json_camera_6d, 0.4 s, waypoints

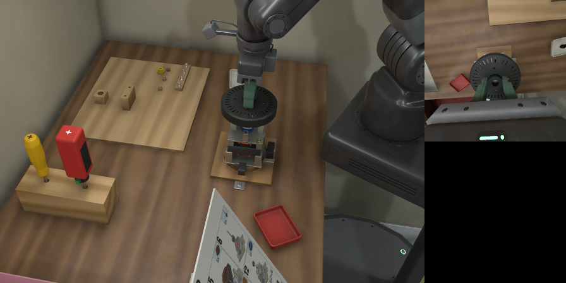R 79 -96 1011, -1 71 70, 17 -69 70, 31. Camera 1633, 1 -71 -70
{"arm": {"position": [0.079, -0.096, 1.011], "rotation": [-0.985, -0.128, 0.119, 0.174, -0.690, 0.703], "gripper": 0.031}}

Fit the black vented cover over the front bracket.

{"arm": {"position": [0.078, -0.059, 1.047], "rotation": [-0.988, -0.114, 0.107, 0.156, -0.691, 0.706], "gripper": 0.023}}
